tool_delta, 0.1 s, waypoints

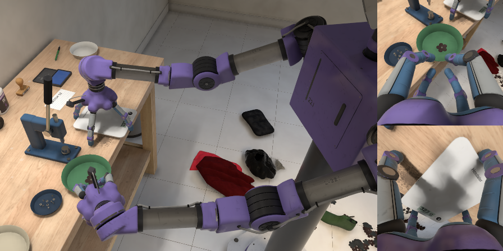R -304 989 1003, 0 100 0, 24 0 97, 195, tips 0 -116 176, 118 -1 174, 0 117 175, -117 -1 175. L -262 950 638, -37 59 72, 43 -57 70, 42, tips 0 30 179, 31 0 179, 0 -31 179, -31 0 179. Camera 1007, 3 70 71, 100 -4 0

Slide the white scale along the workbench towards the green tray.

R499475501498502493500t500501500i482500506m500491503r516500506 L499500501500500500501i500500500m500500500r500500500
